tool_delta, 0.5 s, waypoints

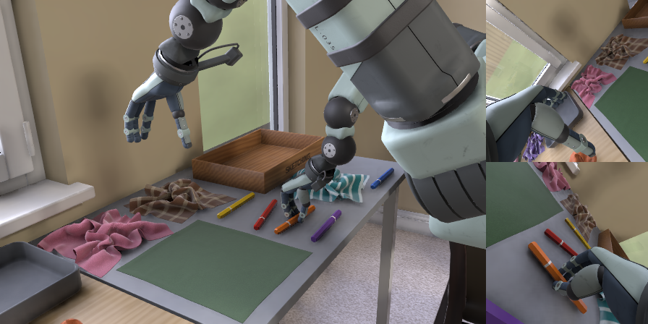R 100 467 951, 0 100 1, -81 0 59, 10, tips 13 25 105, 18 48 106, 3 48 105, -11 47 102. L -136 198 702, 0 100 0, 82 0 -57, 81, tips 13 10 103, 18 -89 104, 3 -89 105, -11 -90 102. Base. Camera 1223, -1 33 94, 100 4 0

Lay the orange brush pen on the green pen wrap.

R539500468500500498490t501512496i499494498m500497499r500498500 L500500500 B500500500
